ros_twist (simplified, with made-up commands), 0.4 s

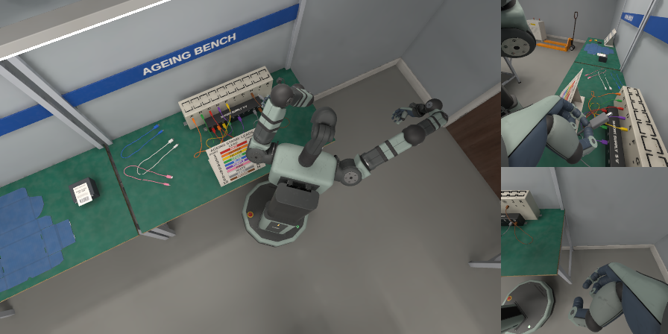R 446 -428 1153, -56 43 -71, 82 18 -55, 10, tips 15 24 91, 14 56 92, 5 36 62, -8 34 55. L 368 249 1190, 44 64 -64, 90 -30 32, 0, tips 14 -30 91, 16 -43 91, 5 -37 53, -8 -36 48. Base. Camera -405 157 2523, 29 5 -95, 24 -97 2

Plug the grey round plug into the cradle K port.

right_twist: {linear: {x: 0.000, y: 0.001, z: 0.001}, angular: {x: 0.00, y: 0.00, z: 0.00}}
right_gripper: {position: 0.010}
right_thumb: {thumb_x: 0.000, thumb_y: 0.000, thumb_z: 0.000}
right_index: {index_x: 0.000, index_y: 0.000, index_z: 0.000}
right_middle: {middle_x: 0.000, middle_y: 0.000, middle_z: 0.000}
right_ring: {ring_x: 0.000, ring_y: 0.000, ring_z: 0.000}
left_twist: {linear: {x: 0.000, y: 0.002, z: 0.000}, angular: {x: 0.00, y: 0.00, z: 0.00}}
left_gripper: {position: 0.000}
left_thumb: {thumb_x: 0.000, thumb_y: 0.000, thumb_z: 0.000}
left_index: {index_x: 0.000, index_y: 0.000, index_z: 0.000}
left_middle: {middle_x: 0.000, middle_y: 0.000, middle_z: 0.000}
left_ring: {ring_x: 0.000, ring_y: 0.000, ring_z: 0.000}
cmd_vel: {linear: {x: 0.000, y: 0.000}, angular: {z: 0.000}}
